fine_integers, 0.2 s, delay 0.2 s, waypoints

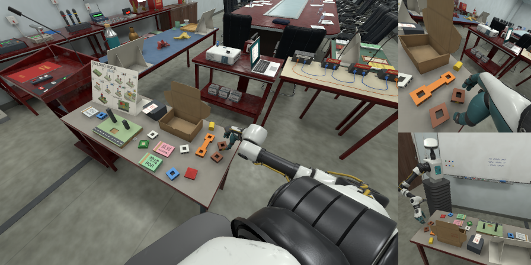R 400 -424 107, 18 26 -95, 82 -57 0, 63, tips 15 8 124, 23 86 125, 6 86 125, -10 40 66, -22 39 60. Base. Head -31 48. Camera 59 -44 729, 57 -35 -75, -52 -85 0
40019,-42402,10715,-26250,-13688,-4307,6271,1487,824,12439,2330,8574,12547,606,8617,12537,-985,4010,6608,-2155,3927,5984,0,0,0,-5496,8374

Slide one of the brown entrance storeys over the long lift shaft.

42577,-43969,8715,-23728,-15006,-5307,6279,1499,794,12440,2327,8592,12547,610,8559,12535,-992,4044,6545,-2134,3961,5913,-8,-7,0,-5470,8375
